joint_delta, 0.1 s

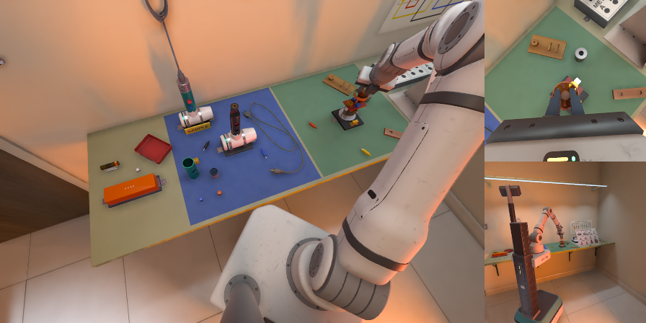R joints -4 39 95 3 21 -4, 732 45 159, 44 4 -90, 9 -100 0, 17. Torso joints 528. Base. Head 28 63. Camera -20 179 739, 40 21 -89, 47 -88 0

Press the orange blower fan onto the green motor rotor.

R497504502482494520484 B500500500
